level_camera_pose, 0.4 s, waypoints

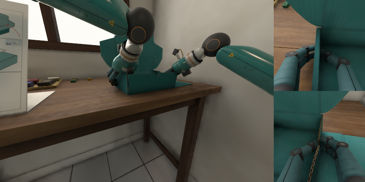R 136 66 484, -52 55 65, 77 -2 64, 0, tips 0 -7 145, 12 8 146, -12 5 145. L -77 71 403, -35 67 65, 88 1 47, 5, tips 0 6 142, 12 -15 145, -12 -15 145. Base. Head -18 16. Camera 102, 0 27 96, 100 0 0
R534517371448555565577498564000t500500500i500500500m500500500 L481518351465567565588501547005t500500500i500500500m500500500 B500500500 E500500

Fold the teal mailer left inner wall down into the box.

R534520372447553566576497564000t500527482i500478488m500478488 L481520351463562569588501547014t500506503i500497502m500499501
